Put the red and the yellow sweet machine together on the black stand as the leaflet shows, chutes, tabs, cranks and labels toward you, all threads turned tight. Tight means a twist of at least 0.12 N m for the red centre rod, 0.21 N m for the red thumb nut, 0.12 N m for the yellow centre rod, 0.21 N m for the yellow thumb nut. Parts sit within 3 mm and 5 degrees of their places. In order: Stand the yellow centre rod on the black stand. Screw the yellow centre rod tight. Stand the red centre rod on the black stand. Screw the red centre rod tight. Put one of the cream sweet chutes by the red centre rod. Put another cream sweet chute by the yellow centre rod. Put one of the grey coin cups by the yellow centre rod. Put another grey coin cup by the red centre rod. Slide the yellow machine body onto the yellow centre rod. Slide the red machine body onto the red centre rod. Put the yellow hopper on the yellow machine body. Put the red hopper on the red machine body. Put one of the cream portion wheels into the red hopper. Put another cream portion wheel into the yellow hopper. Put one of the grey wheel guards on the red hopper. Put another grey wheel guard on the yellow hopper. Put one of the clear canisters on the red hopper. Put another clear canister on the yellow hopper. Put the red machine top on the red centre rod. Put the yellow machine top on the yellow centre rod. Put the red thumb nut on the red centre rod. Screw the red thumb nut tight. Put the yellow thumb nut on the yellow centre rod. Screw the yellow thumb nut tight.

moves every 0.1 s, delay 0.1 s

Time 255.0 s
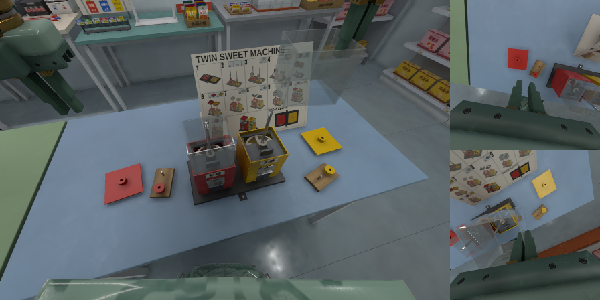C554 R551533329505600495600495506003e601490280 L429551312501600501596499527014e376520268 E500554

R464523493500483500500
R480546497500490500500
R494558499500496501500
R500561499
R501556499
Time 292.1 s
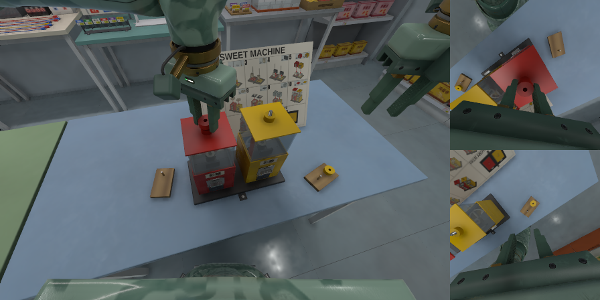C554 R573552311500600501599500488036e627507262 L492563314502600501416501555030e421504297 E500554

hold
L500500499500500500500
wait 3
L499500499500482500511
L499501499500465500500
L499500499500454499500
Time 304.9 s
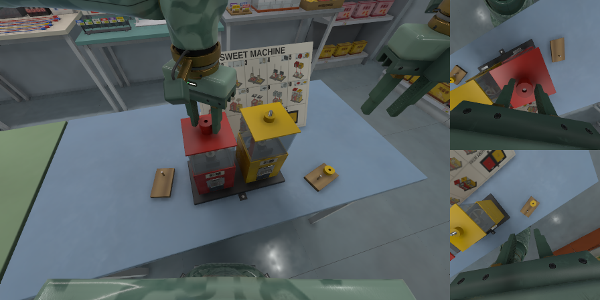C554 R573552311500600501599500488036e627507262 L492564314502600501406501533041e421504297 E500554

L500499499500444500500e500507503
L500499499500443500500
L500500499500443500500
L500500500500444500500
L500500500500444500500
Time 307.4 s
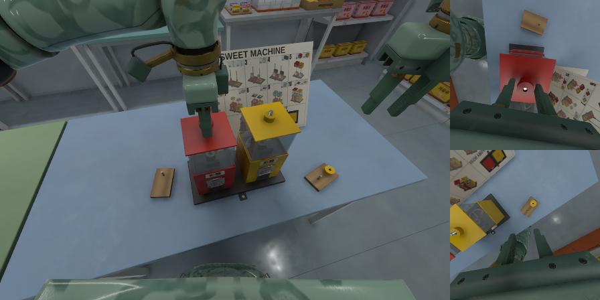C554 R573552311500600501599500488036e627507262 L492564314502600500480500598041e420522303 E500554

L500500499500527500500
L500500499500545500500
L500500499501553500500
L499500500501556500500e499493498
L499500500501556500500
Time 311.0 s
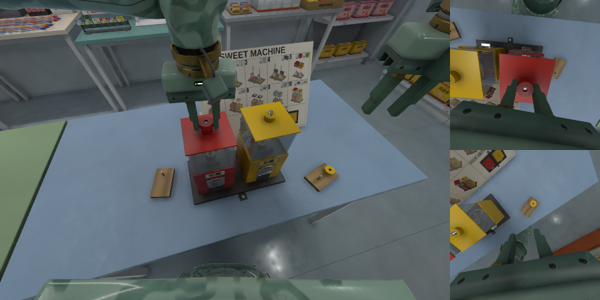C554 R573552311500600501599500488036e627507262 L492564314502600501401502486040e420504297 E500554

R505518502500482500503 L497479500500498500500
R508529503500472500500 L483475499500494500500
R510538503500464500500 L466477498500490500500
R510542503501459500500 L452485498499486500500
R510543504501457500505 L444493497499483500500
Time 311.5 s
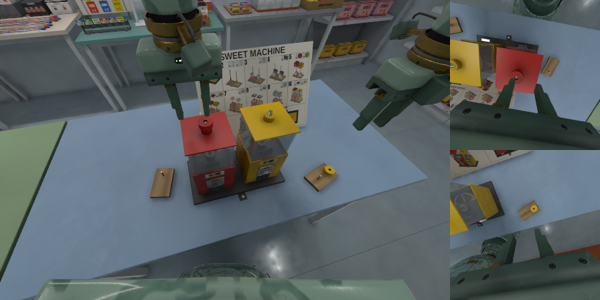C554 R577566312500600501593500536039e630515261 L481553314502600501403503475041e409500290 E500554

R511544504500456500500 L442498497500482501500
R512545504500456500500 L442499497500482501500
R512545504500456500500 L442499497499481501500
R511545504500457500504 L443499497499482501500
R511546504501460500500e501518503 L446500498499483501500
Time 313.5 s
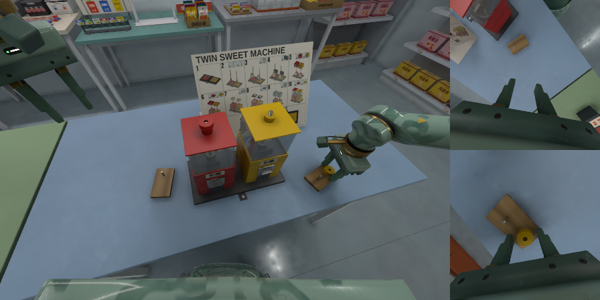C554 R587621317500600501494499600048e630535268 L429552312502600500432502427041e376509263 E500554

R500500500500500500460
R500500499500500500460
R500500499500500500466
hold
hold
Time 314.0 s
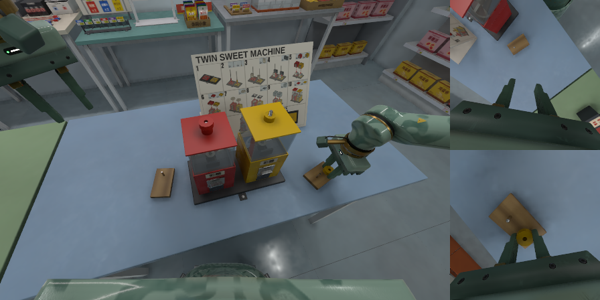C554 R587621317500600501494499600029e630535268 L429552312502600500432502427041e376509263 E500554

hold
R500492500
R500484500
R500478500
R500474499
R498464501500498500500
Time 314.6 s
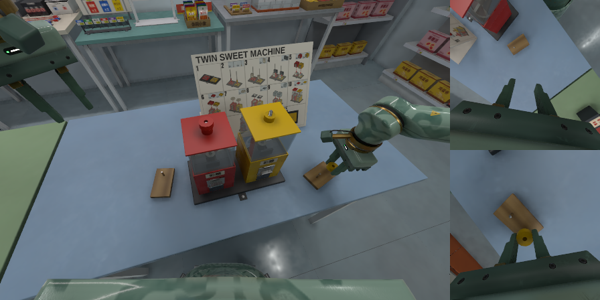C554 R587614317500600502494498600029e631533266 L429552312502600500432502427041e376509263 E500554

R494454502500495500500
R486447503499488500500
R478444505499479500500e491473510 Le500501500
R468447507499469500500e484469518
R461452509499463500500e478470524
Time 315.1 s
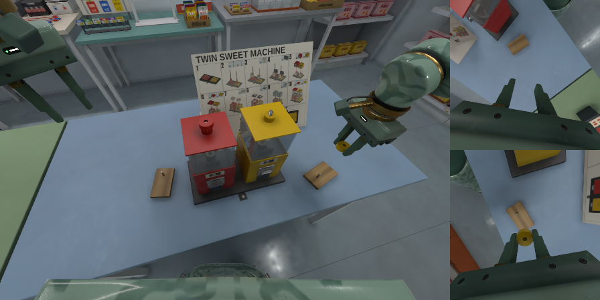C554 R578585319499600501463498593029e629520267 L429552312502600500432501427041e376509263 E500554

R456455510500459500500e473469526
R455457510500457500500
R455457509500457500500
R454458509500457500500
R452461508500458500500
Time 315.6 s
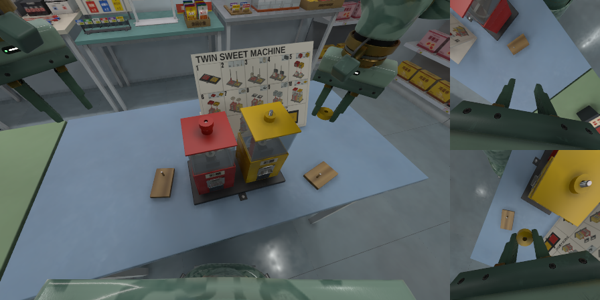C554 R556563324500600501411499546029e616506278 L429552312502600500432501427041e376509263 E500554

R450468506499463500500
R450486499500475500500
R453504493501487501500
R467515492
R482517495
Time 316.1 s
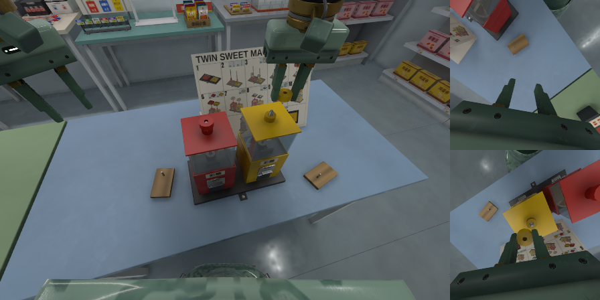C554 R530555323500600500400500498029e595497289 L429552312502600500432502427041e376509263 E500554

R494511498
R499504499500500500500
hold
hold
hold
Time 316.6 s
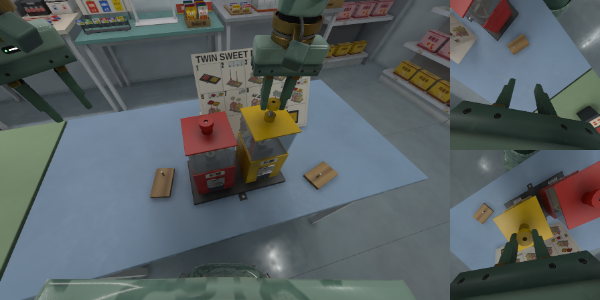C554 R527559323500600500400500498029e592499292 L429552312502600500432502427041e376509263 E500554

R501502500
R501504499
R500504499
R500504500
R500504500
R500504499
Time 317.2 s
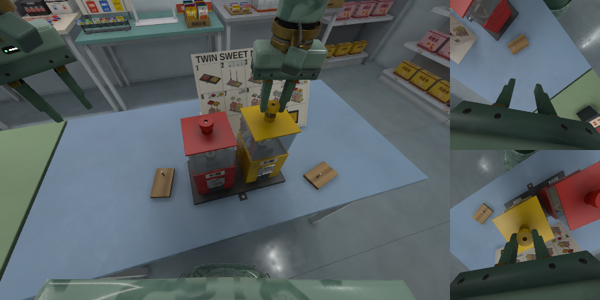C554 R527561323500600500400500498029e592500292 L429552312502600500432502427041e376509263 E500554

R500504499
R500504499
hold
hold
R500501499500517500500
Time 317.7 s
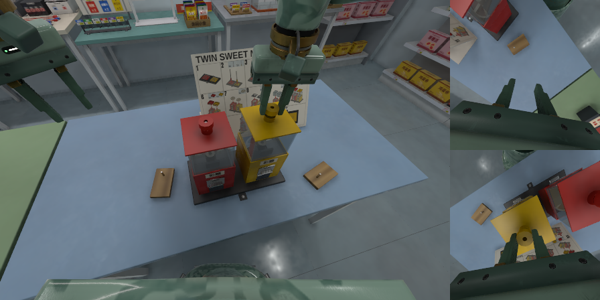C554 R527563323499600500400499498029e593501292 L429552312502600500432502427041e376509263 E500554

R500501499500535500500
R500501499500547500500
R499501499500554500500e499499500
R499501499500557500500
R499501499500557500500
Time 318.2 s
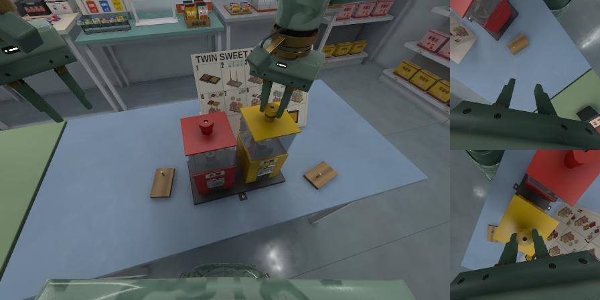C554 R527563323500600500427500568029e593501292 L429552312502600500432502427041e376509263 E500554

R499501499500557500500
R499501499500558500500
R499501500500558500500
R499501500500558500500
R498501500500557500500
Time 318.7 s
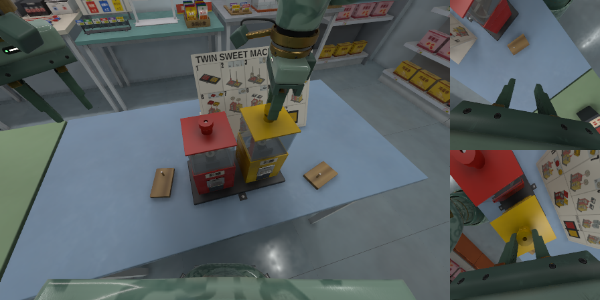C554 R527563323500600500526500597029e593503293 L429552312502600500432502427041e376509263 E500554

R498501500500557500500
R499501501500558500500
R499501501500558500500
R499501501500558500500
R499501501500558500500
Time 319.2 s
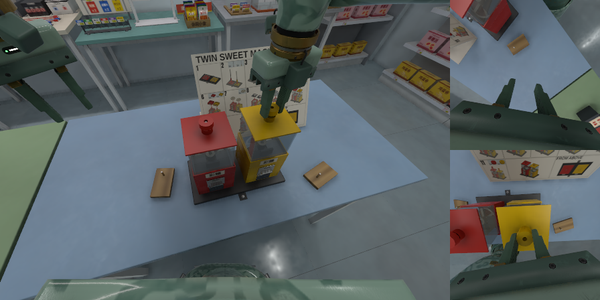C554 R527563323499600500594501533029e594505294 L429552312502600501432502427041e376509263 E500554

R499501501500558499500e499501501
R500501501500557499500
R500501501500557500500
R500501501500558500500
R500501501500558499500 L500500500
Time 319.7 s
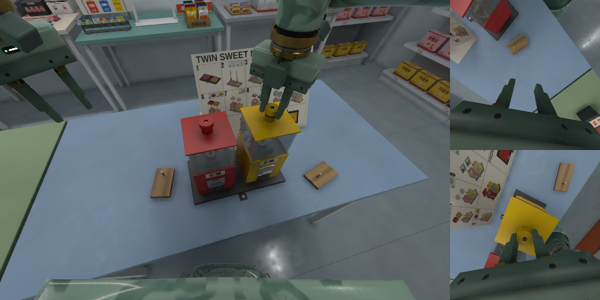C554 R527563323499600500574501433029e594506294 L429552312502600500432502427041e376509263 E500554

R500501501500558500500
R501501500500558500500
R501501500499556500500
R500501500499546500500
R500501500500533500500
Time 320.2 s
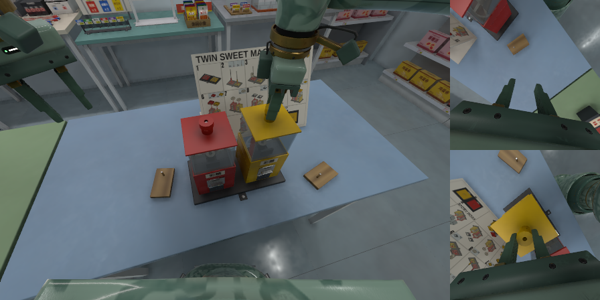C554 R527563323499600500476500403029e594509295 L429552312502600500432502427041e376509263 E500554

R500501499500518500500
Re501499499
hold
hold
R500500500500500500500
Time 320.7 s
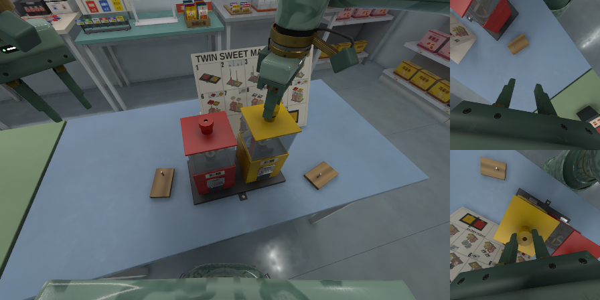C554 R527562322500600500447500415029e594509295 L429552312502600500432502427041e376509263 E500554

hold
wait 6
R500500500500497500512
R500500499499484500500
R500501499499468500500
R501501499500455500500
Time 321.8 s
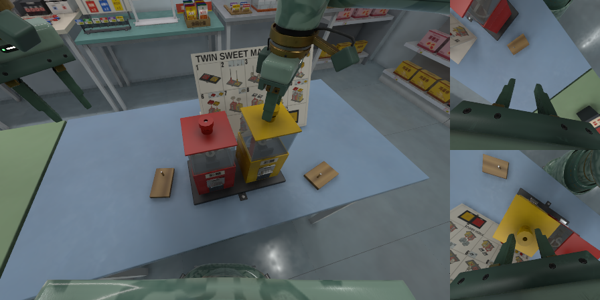C554 R527563323500600500457500410041e594509295 L429552312502600500432502427041e376509263 E500554

R501500499500447500500
R500499500500444500500
R500499500500444501500
R500499499500444501500
R500500499500444500500
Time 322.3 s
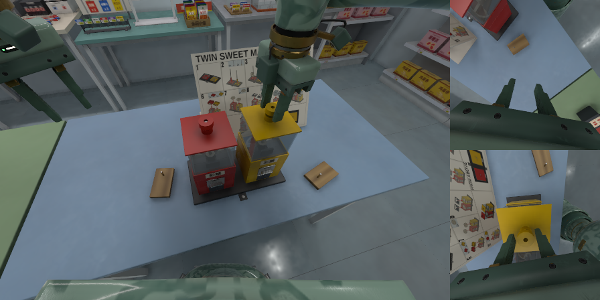C554 R527563323499600500550500413041e594507295 L429552312502600500432502427041e376509263 E500554

R500500500501444500500
R500499500500444500500
R500499499500443500500
R500500499500443500500
R500500499500444500500
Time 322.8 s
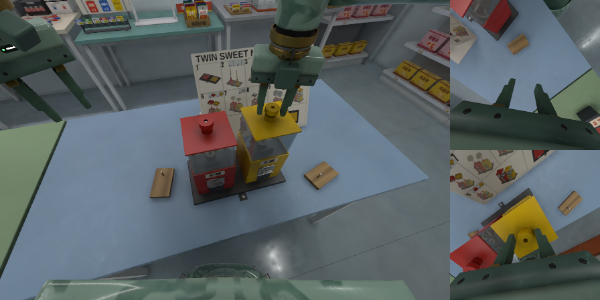C554 R527563322500600500600500502041e593505294 L429552312502600500432502427041e376509263 E500554

R500499500500444501500
R500499500500444501500
R501499500500444500500
R500500499500444500500
R500500499500444500500
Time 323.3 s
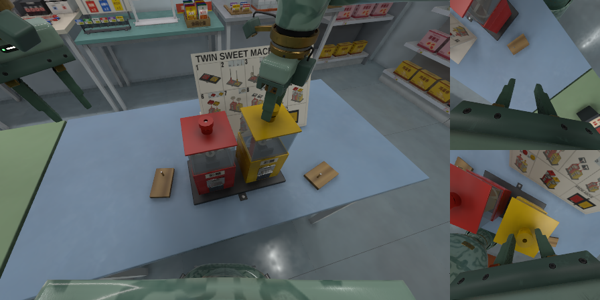C554 R527563323500600500547500588041e593504293 L429552312502600500432502427041e376509263 E500554

R500499499500444500500
R500499500500444500500
R500499500500444500500
R500500499500444500500
R500500499500443500500
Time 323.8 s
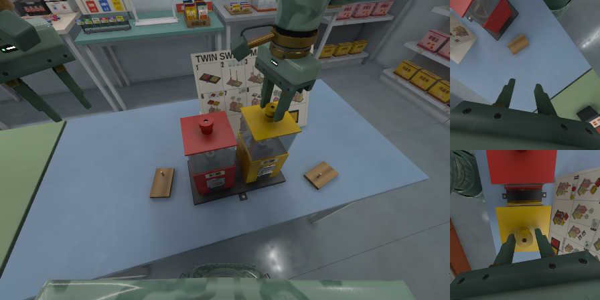C554 R527563323500600500446500584041e593502293 L429552312502600500432502427041e376509263 E500554

R500500500500443500500
R500499500499444500500
R500499499499446500500e500496498
R500500499500456500500
R500499499500471500460
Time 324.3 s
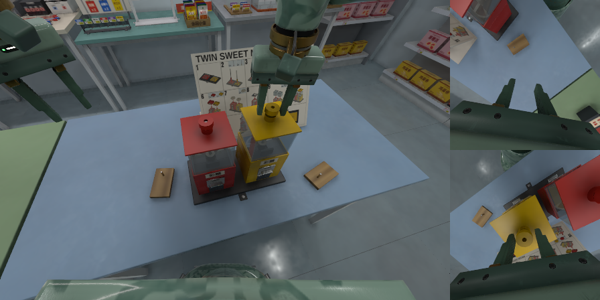C554 R527563323500600500401499485041e593501292 L429552312502600500432502427041e376509263 E500554

R500499500500499500500
R500499500500527500500
R500499500500545500500
R500499500500554500500
R500499500500556500500
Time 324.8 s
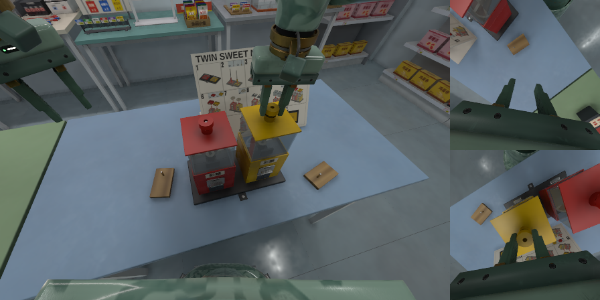C554 R527563323500600500400500507029e593502292 L429552312502600500432502427041e376509263 E500554

R500499500500556500500
R499499500500557500500e500500500
R499499500500557499500
R499499500500556499500
R499499500500556500500
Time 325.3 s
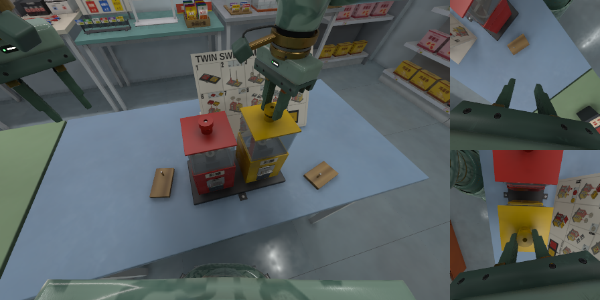C554 R527563323499600500468500595029e593503293 L429552312502600500432502427041e376509263 E500554

R499499500500557499500
R499499500500557499500
R499499500500556500500
R499499500500556500500
R499499500500556500500e499499500
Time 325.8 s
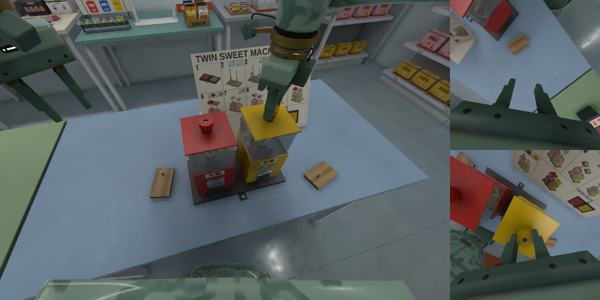C554 R527563322499600500560500580029e594504293 L429552312502600500432502427041e376509263 E500554

R499499500500556500500
R499500500500557500500
R499500500500557500500
R500500500500556500500
R500500500500556500500
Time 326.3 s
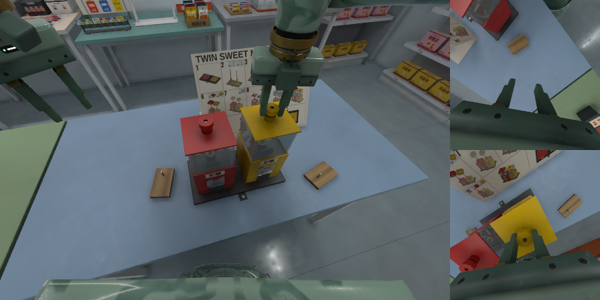C554 R527563322500600500599500486029e594505294 L429552312502600500432502427041e376509263 E500554

R500500500500556500500
R500500500500557500500
R500500500500557500500
R500500500500556500500
R500500500500556500500
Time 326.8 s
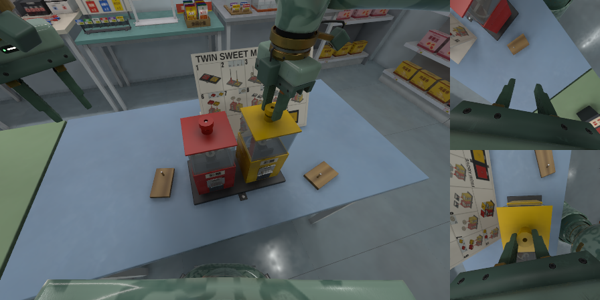C554 R527563322500600500535500406029e594508295 L429552312502600500432502427041e376509263 E500554

R500500500500555500500e500502501
R500500500500545500500
R500500500500532500500
R500500500500517500500
hold
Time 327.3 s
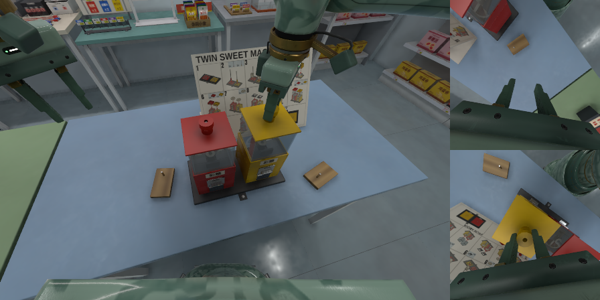C554 R527564323500600500450500414029e594510296 L429552312502600500432502427041e376509263 E500554

hold
R500500500500483500512
R500500500500466500500
R500499499500454500500
R500499499500447500500
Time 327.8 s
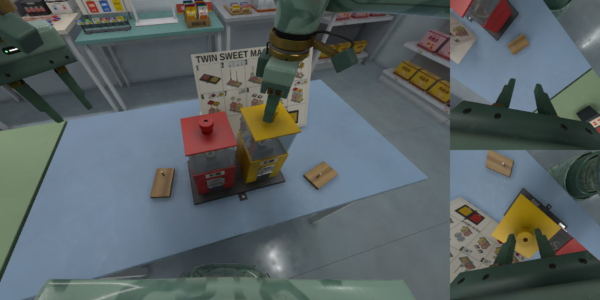C554 R527564323500600500468500405041e594509295 L429552312502600500432502427041e376509263 E500554

R500499499500444500500
R500499499500444500500
R500499499500444500500
R500500500500443500500
R500500500500443501500
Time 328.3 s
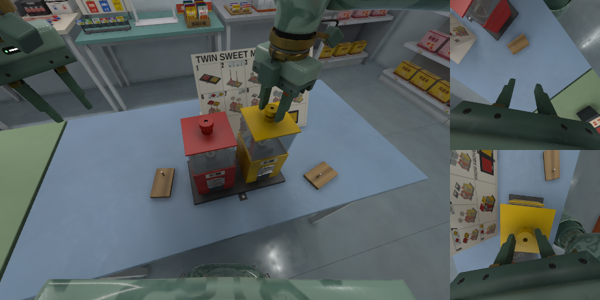C554 R527564323500600500565500424041e594507295 L429552312502600500432502427041e376509263 E500554

R500499499500444501500
R500499499500444500500
R500499500500443500500
R500500500500443500500
R500500499500444500500
